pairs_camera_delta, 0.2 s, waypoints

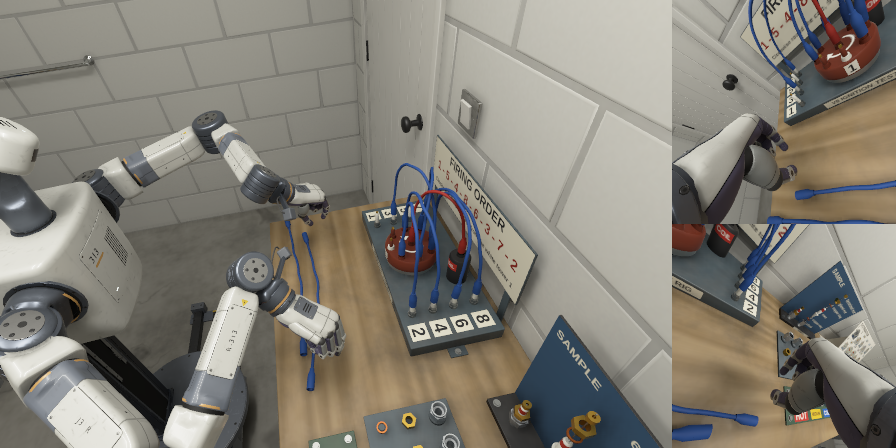R -18 248 700, 17 86 48, 95 -1 -32, 14, tips 15 26 125, 15 67 126, 6 44 74, -10 40 66, -22 39 59. L -54 -15 983, 13 60 79, -85 48 -23, 13, tips 15 -27 125, 15 -67 125, 6 -43 74, -10 -40 66, -22 -39 59. Base. Camera 1580, -10 -74 -67

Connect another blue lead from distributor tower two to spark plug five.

R: position x=-22 y=+14 z=+13 rotation rx=-11.8 ry=-5.2 rz=+1.5 grip=-1 thumb thumb_x=+0 thumb_y=+0 thumb_z=+0 index index_x=+1 index_y=+0 index_z=+0 middle middle_x=+0 middle_y=+0 middle_z=+0 ring ring_x=+0 ring_y=+0 ring_z=+0 little little_x=+0 little_y=+1 little_z=+0 | L: position x=-22 y=+9 z=+26 rotation rx=+9.8 ry=-2.0 rz=+7.4 grip=-1 thumb thumb_x=+0 thumb_y=+0 thumb_z=+0 index index_x=+0 index_y=+0 index_z=+0 middle middle_x=+0 middle_y=+0 middle_z=+0 ring ring_x=+0 ring_y=+0 ring_z=-1 little little_x=+0 little_y=+0 little_z=+0 | base forward=+0 left=+0 turn_left=+0.0
